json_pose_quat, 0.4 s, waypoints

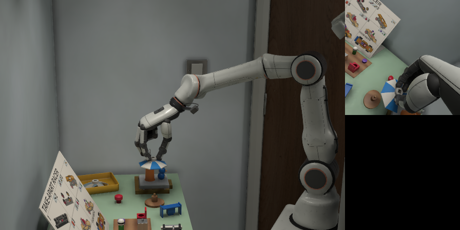R 636 100 933, 7 2 -100, 82 56 7, 16, tips 21 42 177, 33 80 178, 8 79 178, -14 60 80, -31 59 72. Camera -198 1708 1581, 41 -87 -26, -90 -43 1
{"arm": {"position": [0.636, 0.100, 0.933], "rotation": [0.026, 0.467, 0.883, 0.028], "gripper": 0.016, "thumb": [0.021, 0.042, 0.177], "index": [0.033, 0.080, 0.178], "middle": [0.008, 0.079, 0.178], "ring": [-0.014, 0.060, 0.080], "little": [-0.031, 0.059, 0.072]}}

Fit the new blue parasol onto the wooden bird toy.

{"arm": {"position": [0.684, 0.028, 0.968], "rotation": [0.025, 0.501, 0.865, 0.019], "gripper": 0.002, "thumb": [0.022, 0.057, 0.173], "index": [0.033, 0.073, 0.175], "middle": [0.009, 0.072, 0.175], "ring": [-0.014, 0.061, 0.080]}}
